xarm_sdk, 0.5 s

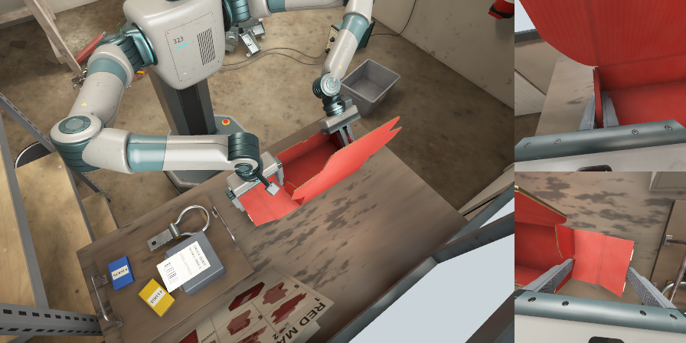R 666 -155 68, 2 19 -98, -13 -97 -19, 128. L 753 189 29, 77 -10 -63, -13 -99 -1, 9. Base. Camera 940 -400 811, -39 33 -86, 64 77 0
right.set_servo_cartesian([665.9, -154.8, 68.2, -169.0, 0.1, -7.3])
right.set_gripper_position(850)
left.set_servo_cartesian([752.7, 188.6, 28.9, -179.5, -51.0, -7.6])
left.set_gripper_position(61)
base.move(0.0, 0.0, 0.0)

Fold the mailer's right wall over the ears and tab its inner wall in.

right.set_servo_cartesian([673.8, -100.7, 84.9, -165.1, -0.1, -7.0])
right.set_gripper_position(836)
left.set_servo_cartesian([753.9, 189.3, 12.7, -179.8, -52.0, -8.0])
left.set_gripper_position(0)
